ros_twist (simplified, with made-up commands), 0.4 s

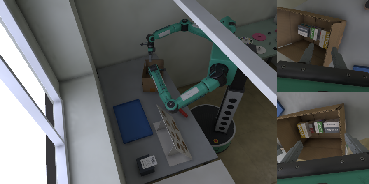R 707 -116 248, -7 33 -94, 17 -93 -33, 110. L 607 103 231, 9 -46 -88, -16 87 -47, 46. Base. Camera 211 1464 1635, 26 -61 -75, -95 -30 -8

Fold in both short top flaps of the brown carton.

right_twist: {linear: {x: -0.004, y: 0.031, z: -0.062}, angular: {x: 0.00, y: 0.00, z: 0.00}}
right_gripper: {position: 0.110}
left_twist: {linear: {x: 0.008, y: -0.028, z: -0.085}, angular: {x: -0.04, y: -0.02, z: 0.00}}
left_gripper: {position: 0.046}
cmd_vel: {linear: {x: 0.000, y: 0.000}, angular: {z: 0.000}}
